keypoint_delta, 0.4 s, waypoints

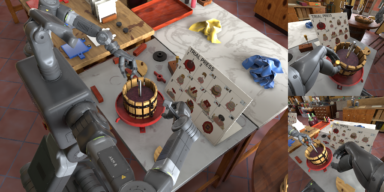R 88 884 634, -52 74 43, 64 0 77, 20, tips 15 29 125, 21 64 126, 4 64 125, -12 65 121, -27 67 109. L -84 1001 946, 6 74 -68, -99 -1 -10, 15, tips 15 -31 124, 24 -62 125, 6 -61 125, -10 -43 56, -22 -42 51. Base. Camera 1185, 0 78 63, 100 0 0

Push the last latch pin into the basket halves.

R500500500497500497503500504t500500500l500500500 L506464504495502502508502503t500502500i500498500m500495500r500501502l500501501 B500500500
